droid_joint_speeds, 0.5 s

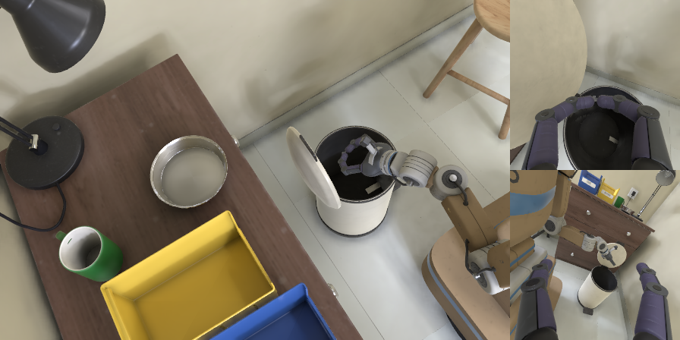R joints 26 64 -22 144 -38 15 131, 277 -93 739, 5 97 -23, 92 5 39, 126, tips 0 -74 146, 0 74 147. L joints 11 -3 -10 99 37 -40 86, 524 333 478, 76 31 -57, 43 -90 8, 3, tips 0 11 130, 0 -9 131. Torso joints 188. Camera 61 676 1642, 43 -9 -90, -49 -86 -15

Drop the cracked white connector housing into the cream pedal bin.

[0.00, 0.00, 0.00, 0.00, 0.00, 0.00, 0.00, 0.00, 0.000, 0.000, 0.000, 0.000, 0.000, 0.000, -0.07, 0.24, -0.05, -0.08, -0.40, 0.09, -0.05, 1.00, 0.000, 0.000, 0.000, 0.000, 0.000, 0.000, 0.000]
